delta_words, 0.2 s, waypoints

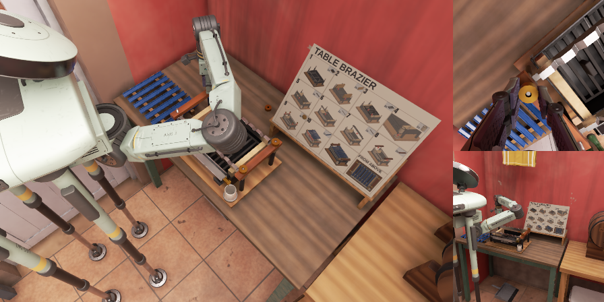R -65 852 826, 0 100 0, 5 0 -100, 25. Base. Camera 1022, 0 84 54, 100 0 0

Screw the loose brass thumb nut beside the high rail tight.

R cw 30 close 5 B500500500
